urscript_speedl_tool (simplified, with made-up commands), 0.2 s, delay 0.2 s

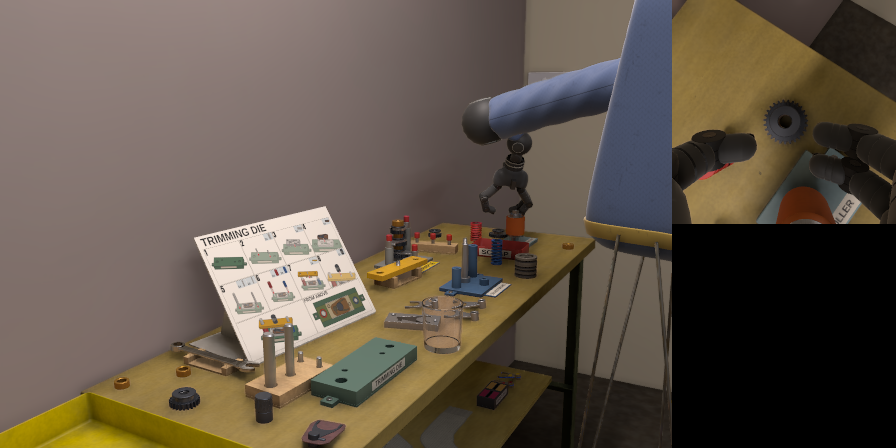R 544 489 2300, -10 93 36, 99 11 0, 46, tips 0 -35 158, 15 33 160, -15 33 160. Base. Camera 573, -1 22 98, 100 3 0

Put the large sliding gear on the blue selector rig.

speedl(in_tool([0.000, 0.000, 0.000, 0.00, 0.00, 0.00]), a=5)
rq_move(177)
set_thumb([0.000, 0.000, 0.000])
set_index([0.000, 0.000, 0.000])
set_middle([0.000, 0.000, 0.000])
set_base([0.000, 0.000, 0.00])
